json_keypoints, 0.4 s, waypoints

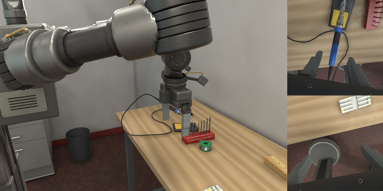R 459 -297 1105, 0 0 -100, 0 -100 0, 110. L 647 110 1054, -11 4 -99, -37 -93 0, 56. Camera 153 -851 1416, 33 89 -32, 93 -36 -4
{"right": {"points": [459.5, -296.6, 1224.8, 459.5, -231.6, 1104.8, 459.4, -361.6, 1104.7]}, "left": {"points": [661.0, 104.4, 1173.1, 633.0, 74.3, 1054.0, 661.6, 145.3, 1053.9]}}

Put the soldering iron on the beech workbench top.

{"right": {"points": [459.1, -295.9, 1225.2, 459.1, -230.9, 1105.2, 459.0, -360.9, 1105.3]}, "left": {"points": [659.4, 107.1, 1110.9, 631.4, 76.9, 991.9, 659.9, 147.8, 991.8]}}
